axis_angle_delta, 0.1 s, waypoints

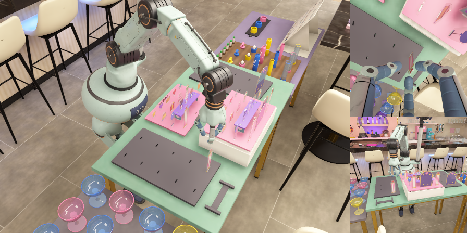R 505 -214 178, -1 0 -100, 100 -1 -1, 30, tips 0 -23 146, 19 12 146, -20 12 146. Base. Camera 779 -956 1019, -35 63 -69, 87 50 1

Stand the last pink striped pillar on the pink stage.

position: 2.6 -2.2 -1.6; rotation: -0.49 -0.72 -0.49 1.1; gripper: 3.0; thumb: 0.0 0.0 0.0; index: 0.0 0.0 0.0; middle: 0.0 0.0 0.0
base: 0.0 0.0 0.0
